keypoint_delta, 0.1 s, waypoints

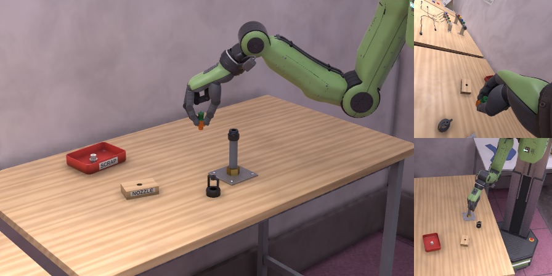R -12 552 1512, -5 100 1, -99 -5 12, 5, tips 15 38 125, 24 59 125, 6 58 125, -10 43 56. Base. Camera 1528, 0 37 93, 100 0 0

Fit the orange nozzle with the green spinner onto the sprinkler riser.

R521500519495499499506500501t500512496i499496499m500495498r500499501 B500500500
